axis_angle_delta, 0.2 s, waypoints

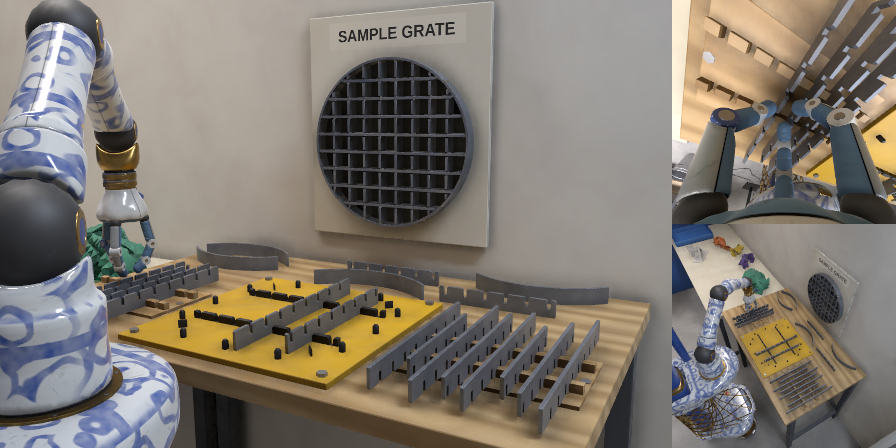R 480 356 58, 0 0 -100, 1 -100 0, 22, tips 0 -19 147, 17 10 146, -17 10 146. Base. Camera -335 -613 354, 84 52 -18, 53 -85 -2

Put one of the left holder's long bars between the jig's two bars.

position: 0.0 0.0 -1.5; rotation: 0.85 -0.52 0.07 0.4; gripper: 1.3; thumb: 0.0 0.5 0.0; index: -0.4 -0.2 0.0; middle: 0.4 -0.3 0.0
base: 0.0 0.0 -0.1
